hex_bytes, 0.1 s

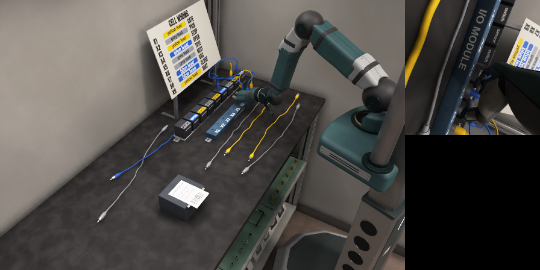R 186 984 1501, -2 45 89, -100 0 -2, 18, tips 16 25 107, 17 70 107, 6 44 70. Base. Camera 1027, 0 63 77, 100 0 0

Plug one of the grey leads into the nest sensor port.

8038007E4800800800D418008008008008008008007F780F800800800
